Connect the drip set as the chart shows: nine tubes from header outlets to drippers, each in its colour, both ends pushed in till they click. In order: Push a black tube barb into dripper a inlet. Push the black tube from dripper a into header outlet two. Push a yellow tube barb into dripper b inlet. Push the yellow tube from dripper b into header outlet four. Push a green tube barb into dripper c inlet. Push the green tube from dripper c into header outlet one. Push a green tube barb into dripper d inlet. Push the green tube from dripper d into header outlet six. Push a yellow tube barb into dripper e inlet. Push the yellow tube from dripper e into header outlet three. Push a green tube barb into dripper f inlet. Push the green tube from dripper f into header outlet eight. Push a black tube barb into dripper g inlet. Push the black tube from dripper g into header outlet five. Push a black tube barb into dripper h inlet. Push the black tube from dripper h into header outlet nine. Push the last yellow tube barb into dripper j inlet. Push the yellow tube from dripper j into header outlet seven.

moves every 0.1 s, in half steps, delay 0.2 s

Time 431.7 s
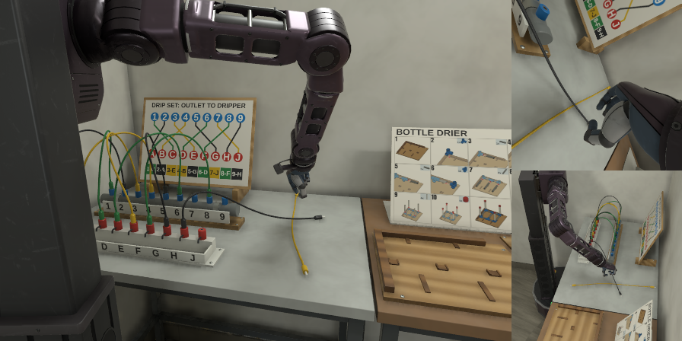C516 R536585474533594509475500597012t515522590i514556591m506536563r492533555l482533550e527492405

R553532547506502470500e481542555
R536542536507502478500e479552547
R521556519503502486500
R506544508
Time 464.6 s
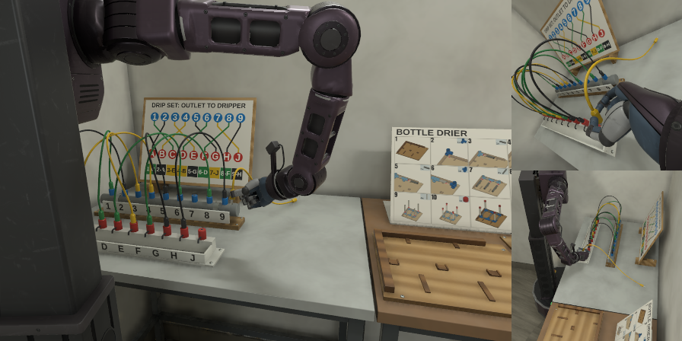C516 R482570431404528492500528596003t515528590i515549591m506538552r492536547l482535543e528490396

R465508514519468509500e491532547
R463512512518468507500e489536543
R461520512518470505500e485540545
R459534515516474501500e482544539
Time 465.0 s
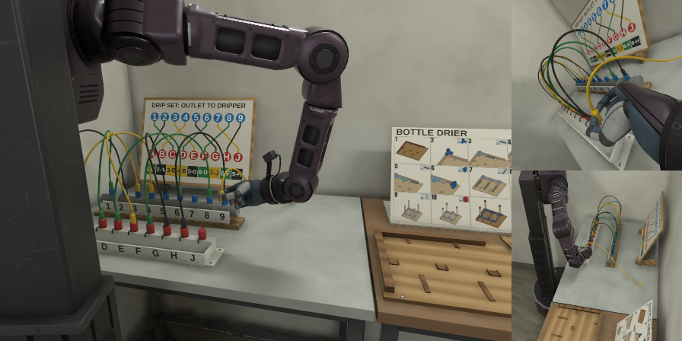C516 R476572433406524475479515597003t515528590i515549591m506538552r492536547l482535543e526497407

R457544513516476495500i501494497e480548535
R457546511515478491500t500507497i501493496e480546531
R463538510513482491500t500509496i502492495e482536527
R478528505t500508496
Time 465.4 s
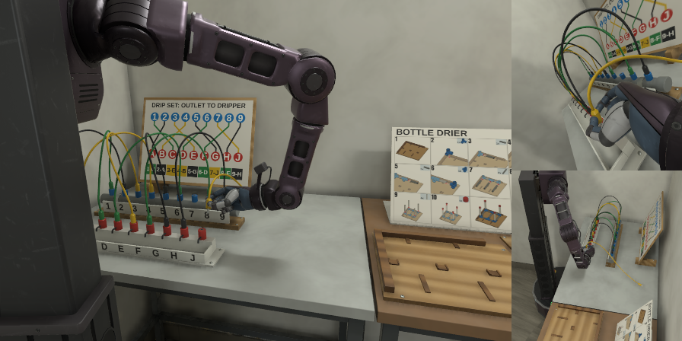C516 R467581436413529460459503591003t515528590i515549591m506538552r492536547l482535543e522507415

R492516502t500505498i501495497
R498510500
R500506498
hold
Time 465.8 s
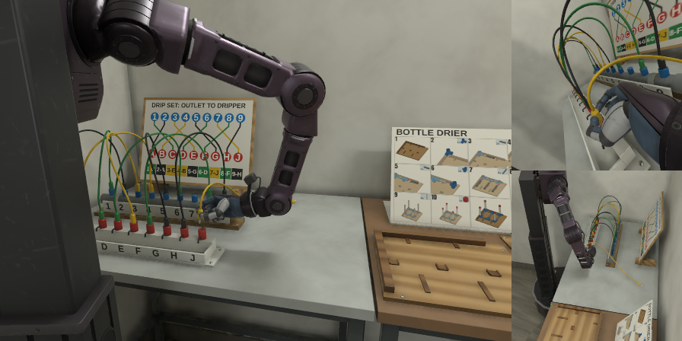C516 R464585436416532457455501589003t515528590i516549591m506538552r492536547l482535543e520510417

R498500500
hold
hold
hold
